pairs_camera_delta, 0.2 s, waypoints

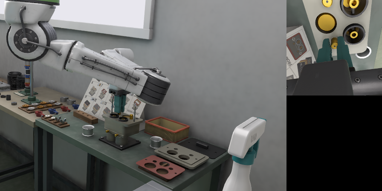R -103 59 1266, -8 97 24, -61 14 -78, 14. Base. Camera 1306, 8 -97 -24

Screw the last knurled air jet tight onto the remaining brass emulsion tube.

position x=+0 y=+0 z=+1 rotation rx=+0.1 ry=+0.0 rz=-0.1 grip=+14 | base forward=+0 left=+0 turn_left=+0.0
